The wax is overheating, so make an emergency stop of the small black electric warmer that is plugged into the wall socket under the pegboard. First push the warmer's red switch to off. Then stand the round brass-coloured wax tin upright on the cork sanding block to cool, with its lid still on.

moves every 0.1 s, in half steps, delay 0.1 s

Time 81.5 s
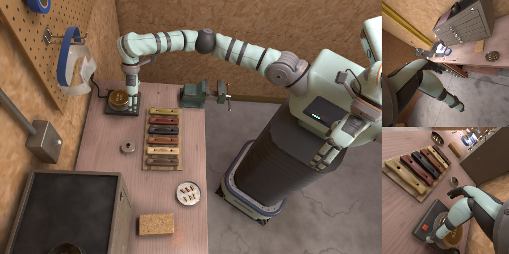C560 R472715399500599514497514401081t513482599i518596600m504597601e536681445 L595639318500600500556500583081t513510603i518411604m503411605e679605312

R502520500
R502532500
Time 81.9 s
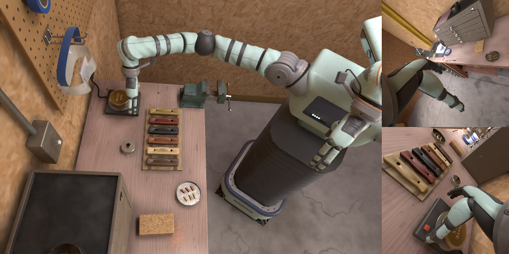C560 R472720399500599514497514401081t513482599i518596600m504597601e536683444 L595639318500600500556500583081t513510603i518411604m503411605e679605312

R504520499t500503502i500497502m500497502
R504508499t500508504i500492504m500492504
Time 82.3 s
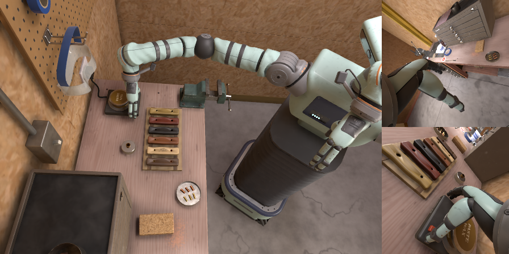C560 R472725399500599514497514401081t513484601i518594602m504594603e536687444 L595639318500600500556500583081t513510603i518411604m503411605e679605312

R503494494t500505501i500499500m500501499
R503496494t500515503i500495501m500501499
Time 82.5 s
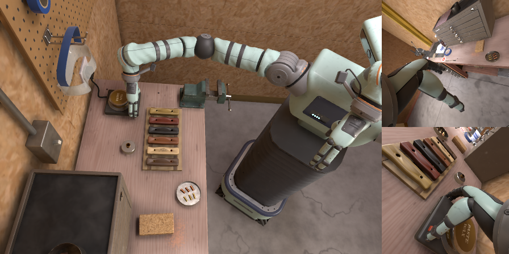C560 R472725398500599514497514401081t513486602i518587604m504587605e536687444 L595639318500600500556500583081t513510603i518411604m503411605e679605312

R503496496t500522502i499488502m500497500
Rt501529503i499481504m500489502
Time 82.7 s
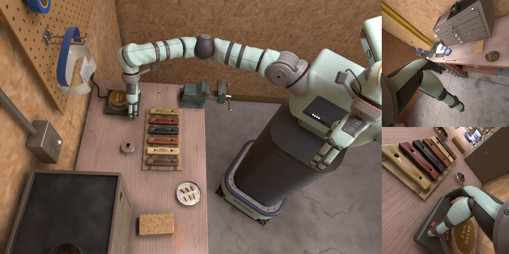C560 R472725397500599514497514401081t513492603i518586604m504589604e536687443 L595639318500600500556500583081t513510603i518411604m503411605e679606312

hold
Rt501527502i500482503m500488501
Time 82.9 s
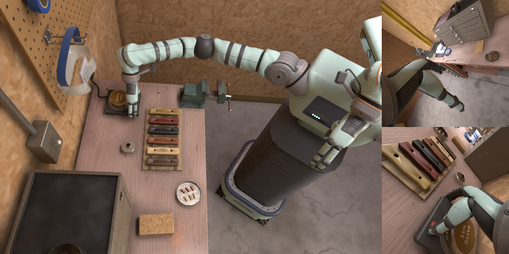C560 R472725398500599514497514401077t513495604i517584605m504585605e536687443 L595639318500600500556500583081t513510603i518411604m503411605e679605312

Rt500525501i500481501m500490500
Rt500520502i500486501m500493500
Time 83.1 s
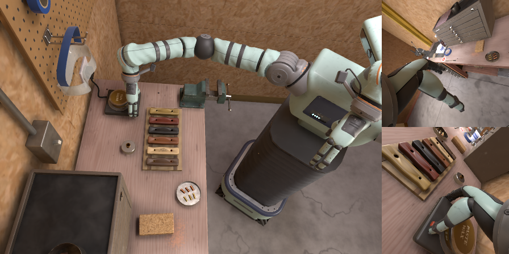C560 R472725397500599514497514401076t513495605i517583606m504584606e536686443 L595639318500600500556500583081t513510603i518411604m503411605e679606311

R504496501t500507501i500497501m500499500
R504492501t500501500i500502500m500502500
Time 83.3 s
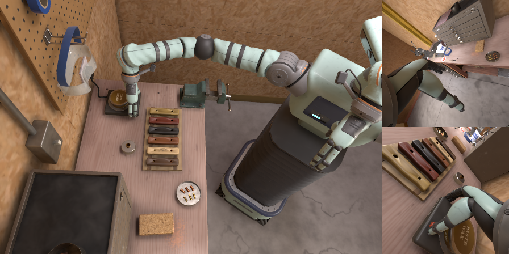C560 R472725397500599514497514401076t513494604i517582606m504583606e536687443 L595639318500600500556500583081t513510603i518411604m503411605e679606311

R504480501498502500500t500500501i500503500m500503500
R502466502496504499500t500499500i500502499m500503500
